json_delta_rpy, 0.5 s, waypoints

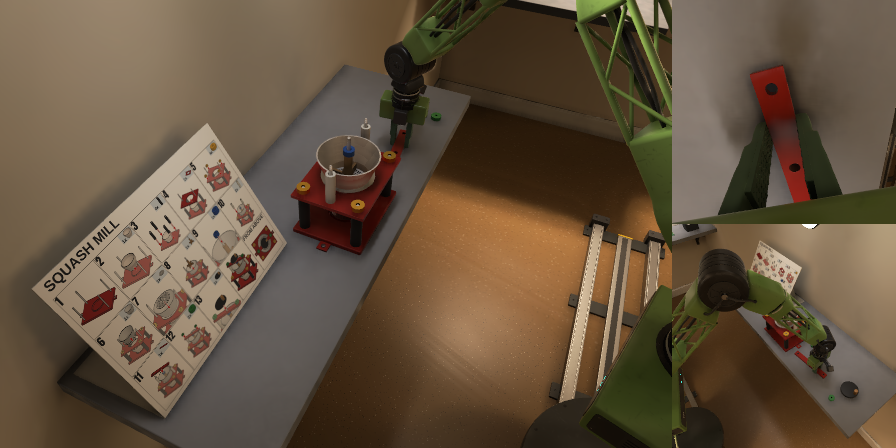R 844 -112 1, 0 0 -100, -92 -38 0, 25. Base. Camera 247 839 855, 45 -53 -72, -76 -66 1

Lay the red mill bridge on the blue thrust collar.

{"arm": {"position": {"x": -5.2, "y": 30.3, "z": 184.4}, "rotation": {"roll": 0.2, "pitch": 0.2, "yaw": -1.0}, "grip": 0.00}}
